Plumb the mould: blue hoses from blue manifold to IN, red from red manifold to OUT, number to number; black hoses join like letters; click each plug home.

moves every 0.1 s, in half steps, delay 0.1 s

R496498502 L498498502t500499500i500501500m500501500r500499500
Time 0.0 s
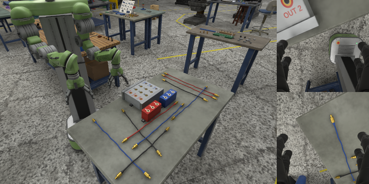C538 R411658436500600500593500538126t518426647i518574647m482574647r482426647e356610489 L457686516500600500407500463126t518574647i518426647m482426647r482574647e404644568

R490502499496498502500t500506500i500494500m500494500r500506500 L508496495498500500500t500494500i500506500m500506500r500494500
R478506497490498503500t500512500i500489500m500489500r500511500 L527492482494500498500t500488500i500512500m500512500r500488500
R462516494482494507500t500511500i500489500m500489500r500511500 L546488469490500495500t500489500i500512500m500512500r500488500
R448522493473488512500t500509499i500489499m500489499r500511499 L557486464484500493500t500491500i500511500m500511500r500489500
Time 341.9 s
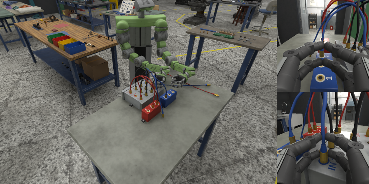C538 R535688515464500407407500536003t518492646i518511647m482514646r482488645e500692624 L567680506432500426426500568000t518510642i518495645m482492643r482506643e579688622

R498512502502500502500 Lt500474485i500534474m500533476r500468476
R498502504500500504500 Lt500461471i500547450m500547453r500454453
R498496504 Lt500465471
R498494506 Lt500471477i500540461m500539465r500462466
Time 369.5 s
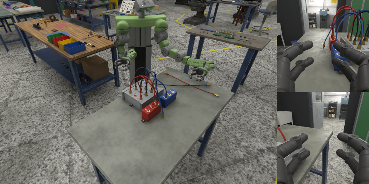C538 R459668552462505408407497538055t518465647i518535646m482535646r482465646e453702671 L608673520431501428428502569037t518526646i518474647m482474646r482526646e601676623

B528472492
B536463489
B541458488
B543456487
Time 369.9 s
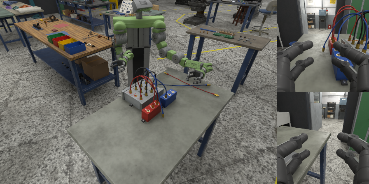C538 R448668542460505408408497539055t518465647i518535646m482535646r482465646e444702661 L597672507429501430430502571037t518526646i518474647m482474646r482526646e591676609

B542457488
B537462489
B530470491
B521480493
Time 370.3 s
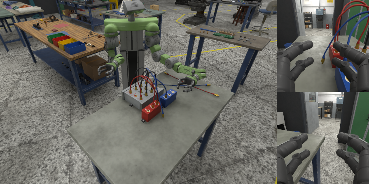C538 R426669523457506410410497543055t518465647i518535646m482535646r482465646e428702644 L574673483427502432432502573037t518526646i518474647m482474646r482526646e573676587

B511490497
B508500499
B516507498
B530513495
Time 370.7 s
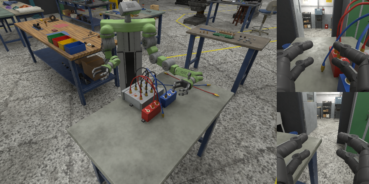C538 R419668518456505410410497544055t518465647i518535646m482535646r482465646e423702638 L566672476426502433433502574037t518526646i518474647m482474646r482526646e567677580

B542516493
B547518492
B546516492
B539514494
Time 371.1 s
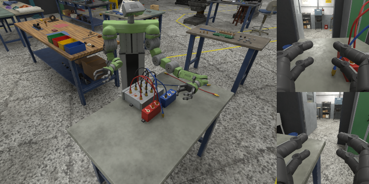C538 R425668504455505411411497545055t518465647i518535646m482535646r482465646e430702623 L571673460425502434434502575037t518526646i518474647m482474646r482526646e573676563

B527510496
B512505498
hold
hold
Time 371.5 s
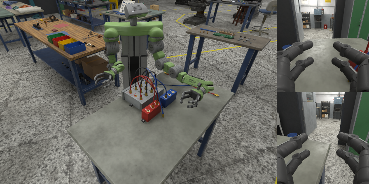C538 R429668493453505412412496547055t518465647i518535646m482535646r482465646e434702613 L574673446424502435435502576037t518526646i518474647m482474646r482526646e577677551

hold
hold
hold
hold
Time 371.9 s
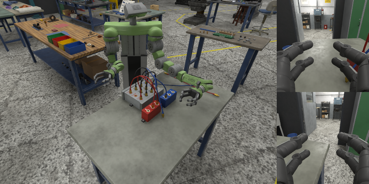C538 R428668494453505412412497547055t518465647i518535646m482535646r482465646e434702613 L573672447424501435435502576037t518526646i518474647m482474646r482526646e577676550

hold
hold
hold
hold
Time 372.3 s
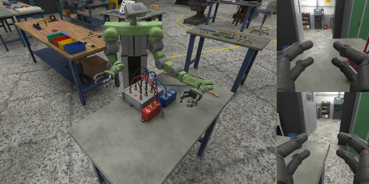C538 R428668494453505412412497547055t518465647i518535646m482535646r482465646e434702613 L574673447424501435435502576037t518526646i518474647m482474646r482526646e577676550

L491514509500504498500
L483530521498508496500
L476544530499514492500
L470550536497522486500
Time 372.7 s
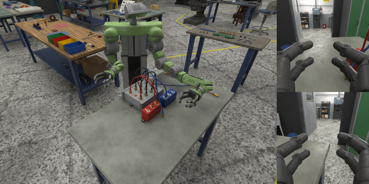C538 R428668493453505412412497546055t518465647i518535646m482535646r482465646e434702613 L572676449422502437437503578037t518526646i518474647m482474646r482526646e576678551

L463558540493528480500
L461562544492530475500
L463560542493528480500
L466552536495524486500
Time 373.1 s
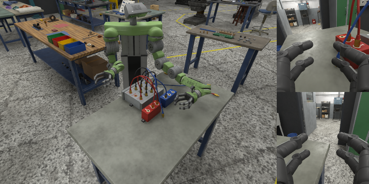C538 R428668493453505412412497546055t518465647i518535646m482535646r482465646e434702613 L565688457413511451453514587037t518526646i518474647m482474646r482526646e575680551

L466542522499516492500
L469534508500508496500
L480518503
hold
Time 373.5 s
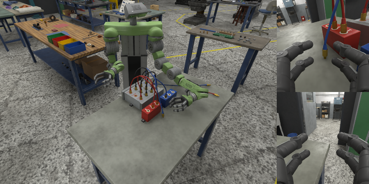C538 R428668493453505412412497547055t518465647i518535646m482535646r482465646e434702613 L559698461409516462465518592037t518526646i518474647m482474646r482526646e573682550

hold
hold
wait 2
L498498500
hold
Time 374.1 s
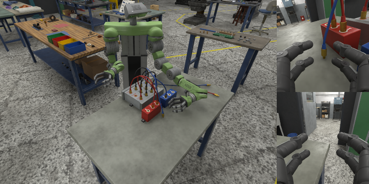C538 R428668493453505412412497546055t518465647i518535646m482535646r482465646e434702613 L558699461409516462465518592037t518526646i518474647m482474646r482526646e573683550

hold
L500498502
hold
L496500502t500498501i500503500m500502500r500498500
L482506497500502502500t500496501i500505500m500505500r500495500
L464512492500502504500t500496500i500505500
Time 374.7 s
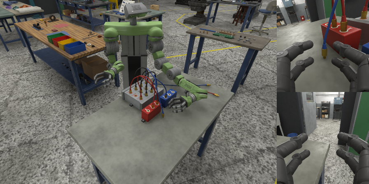C538 R428668493453505412412497546055t518465647i518535646m482535646r482465646e434702613 L558699461409516462465518592035t518525647i518475647m482475646r482526646e573683550

L451516487500502506500t500495498i500508498m500508498r500492498
L447520484500502506500t500482493i500525490m500524490r500476490
L451516485t500496499i500506498m500505499r500495499
L459512487500502502500t500490497i500514495m500514495r500486495
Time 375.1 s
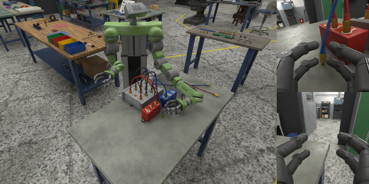C538 R428668493453505412412497547055t518465647i518535646m482535646r482465646e434702613 L548703458408513464466517593007t518513643i518491642m482490642r482510642e569685548

L468508492t500509504i500486505m500487505r500513505
L474504492m500489504r500511504
L484502497t500509503
hold
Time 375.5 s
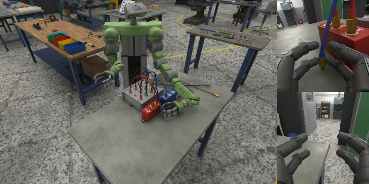C538 R428668493453505412412497547055t518465647i518535646m482535646r482465646e434702613 L542705455407512465467517593020t518519646i518483646m482482646r482518646e566686546

hold
hold
hold
L498498502500504502500
L496498500500508502500
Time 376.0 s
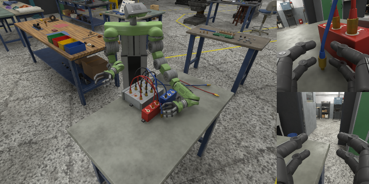C538 R428668494453505412412497546055t518465647i518535646m482535646r482465646e434702613 L542705455407512465467517593026t518521646i518479646m482480646r482521646e566685546

L494498498500508502500
L494498498500510500500
L494498500500510500500
L496496500502510500500
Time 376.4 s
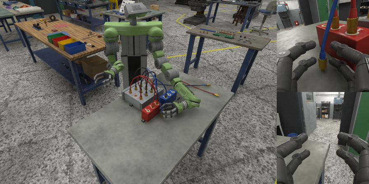C538 R428668493453505412412497546055t518465647i518535646m482535646r482465646e434702613 L541705455405511471473516595026t518521646i518479646m482480646r482521647e568681542

L496498502502508502500
L496496500500506500500
L496498502500504500500
hold
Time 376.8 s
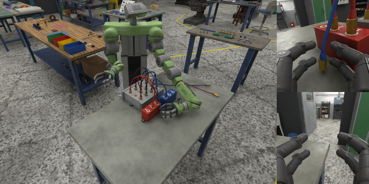C538 R428668493453505412412497546055t518465647i518535646m482535646r482465646e434702613 L540705454403510476478515596026t518521646i518479646m482480647r482521647e570673536

hold
L498498504
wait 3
Lt500495500i500504500m500505500r500495500
hold
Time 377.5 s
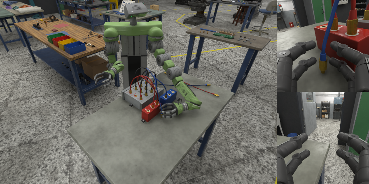C538 R428668493453505412412497546055t518465647i518535646m482535646r482465646e434702613 L540705454403510477478515596025t518520647i518480646m482480647r482520647e570672535

Lt500495500i500504500m500505500r500495500
Lt500495500i500504500m500505500r500495500
Lt500495500i500504500m500505500r500495500
Lt500495500i500504500m500501500r500500499
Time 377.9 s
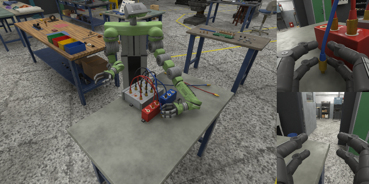C538 R428668493453505412412497546055t518465647i518535646m482535646r482465646e434702613 L540705454403510477478515596014t518514647i518484646m482484647r482516647e570672535

Lt500495500i500504500m500500499r500500499
Lt500495500i500504500m500500499
Lt500495500i500504500
Lt500495500i500505500
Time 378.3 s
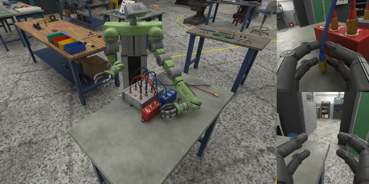C538 R428668493453505412412497546055t518465647i518535646m482535646r482465646e434702613 L540705454403510477478515596006t518509647i518487647m482484647r482516646e570672535

Lt500494499i500506500
Lt500493499i500507499
Lt500488494i500515493m500513495r500488495
Lt500470481i500539474m500538478r500463478
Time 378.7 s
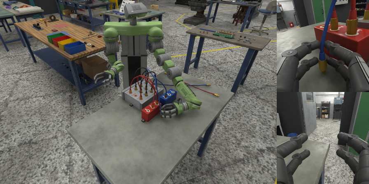C538 R428668493453505412412497546055t518465647i518535646m482535646r482465646e434702613 L540705454403510477478515596004t519508649i518488648m482484647r482516646e570672535

Lt500457465i500555449m500553455r500447456
Lt500454459i500557439m500555446r500445447
Li500557440m500554447r500446448
Lt500456461i500557441r500446449
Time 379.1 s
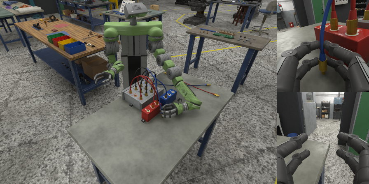C538 R428668493453505412412497546055t518465647i518535646m482535646r482465646e434702613 L540705454403510477478515596002t519506646i518488647m482487645r482513645e570672535

Lm500554448
Li500557442
hold
L500490504e498516506
L504476506502498500500
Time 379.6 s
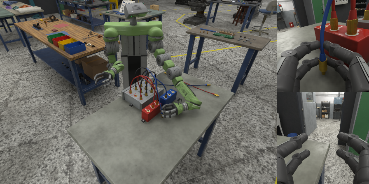C538 R428668493453505412412497546055t518465647i518535646m482535646r482465646e434702613 L540705454403510477478515596002t519506646i518488646m482487645r482513645e570672535

L511462511502496502500
L517450515502494504500
L528442524502492506500
L538438535504490506500
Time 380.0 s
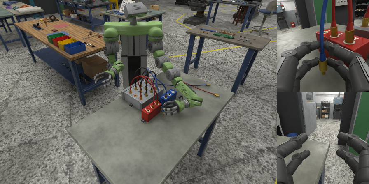C538 R428668493453505412412497547055t518465647i518535646m482535646r482465646e434702613 L543698456404509474475514596002t519506646i518488646m482487645r482513645e569679540

L547440545506490506500
L551444553504490506500
L550454559503490508500
L550462565503490508500
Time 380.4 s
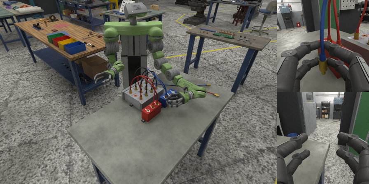C538 R428668493453505412412497547055t518465647i518535646m482535646r482465646e434702613 L552686464406507467467510594002t519506646i518488646m482487645r482513645e571685551

L545468571503490508500
L541472577505490508500
L533480580505490508500
L521486584505488508500
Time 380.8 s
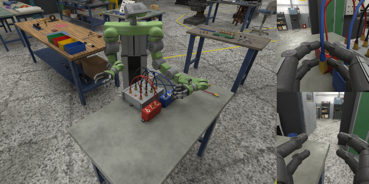C538 R428668493453505412412497546055t518465647i518535646m482535646r482465646e434702613 L562679478409503459459504591002t519506646i518488646m482487645r482513645e572691563

L503496578504490506500
L486502565m500553449
L475508542
L469514520
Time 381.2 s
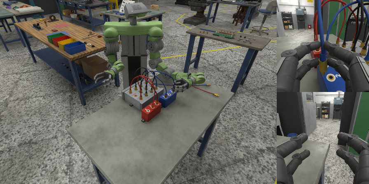C538 R428668494453505412412497547055t518465647i518535646m482535646r482465646e434702613 L564678493412501452452500588001t519506646i518488646m482488644r482514645e567698576

L474512506
Lm500553450
hold
hold
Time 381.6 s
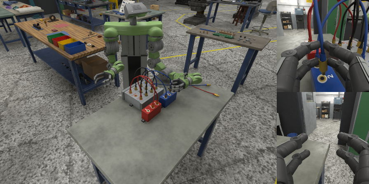C538 R428668493453505412412497547055t518465647i518535646m482535646r482465646e434702613 L559680496412500453453500588001t519506646i518489646m482488644r482514645e563700579

hold
hold
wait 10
L496510502490500501500
L496522504484500503500
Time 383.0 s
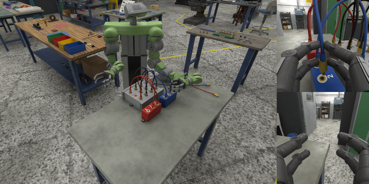C538 R428668493453505412412497546055t518465647i518535646m482535646r482465646e434702613 L559680496412500453453500588001t519506646i518489646m482488644r482514645e563700579

L498526504488500503500
L500520502
L500518502498500500500
L498516502
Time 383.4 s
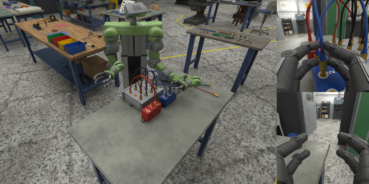C538 R428668493453505412412497546055t518465647i518535646m482535646r482465646e434702613 L559685496412495453453506588001t519506646i518489646m482488644r482514645e562703580

L498514502
hold
L500506502
hold
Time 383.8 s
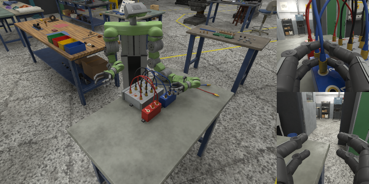C538 R428668493453505412412497546055t518465647i518535646m482535646r482465646e434702613 L559687496412495453453507588001t519506646i518489646m482488644r482514645e562703580

L500504502
L500514502502500498500
L500526500502500496500
L500536500504500494500
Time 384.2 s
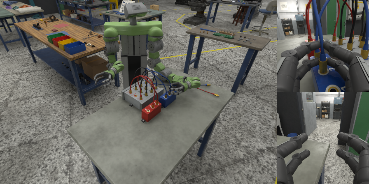C538 R428668494453505412412497547055t518465647i518535646m482535646r482465646e434702613 L559687496412495453453507588001t519506646i518489646m482488644r482514645e562703580

L500542498
L502536496504500496500
L502534496
hold
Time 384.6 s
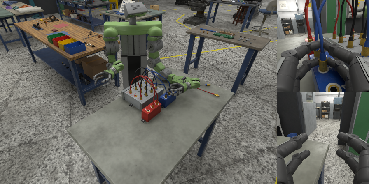C538 R427668494453505412412497547055t518465647i518535646m482535646r482465646e434702613 L558689495412497453453508588001t519506646i518489646m482488644r482513645e562703580

L504530498
L504514502504500500500
L504498504502500504500
L504492504
L504490504
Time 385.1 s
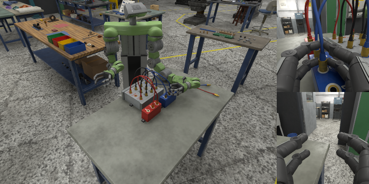C538 R428669493453505412412497546055t518465647i518535646m482535646r482465646e434702613 L558689495412496453453506588001t519506646i518489646m482488644r482514645e562704580

hold
L502490506
hold
hold
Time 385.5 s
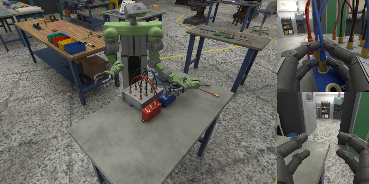C538 R428668493453505412412497547055t518465647i518535646m482535646r482465646e434702613 L559689495412496453453506588001t519506646i518489646m482488645r482513645e562704580

L504490504t500461468i500553451m500549457r500449457
R500498506e502506498 L504490506t500484488i500531480m500528483r500471483
Re502514494 L506490506t500516500i500492499m500492500r500507500e504500498
R502498506e502508494 L508490507t500528501i500476501m500477502r500521502e506500498
R500498504 L521490513t500530501i500471501m500474502r500524501
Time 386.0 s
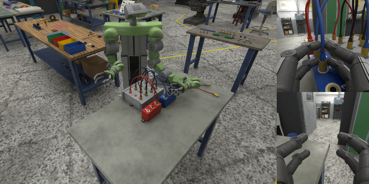C538 R428668494453505412412496546055t518465647i518535646m482535646r482465646e434703612 L559688496412496453453506588004t519510645i518490645m482487645r482515645e562704580

R500500500 L537490520t500519500i500477501
R504502498498500500500 L553484520502502494500t500505500i500492500m500492500r500507500
R512502499496498502500 L562476508505504486500m500500499
R520504499490492505500 L560468474512508471500t500498500i500502500m500502500
